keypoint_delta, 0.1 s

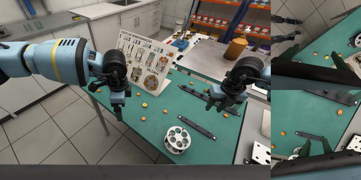R 344 433 292, 0 100 0, 98 0 -19, 36. L -59 410 289, 1 100 0, 1 0 100, 110. Base. Head 0 47. Camera 560, 0 73 68, 100 0 0

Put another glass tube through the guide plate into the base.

R538502527504500508499499491 L500500500 B500500500
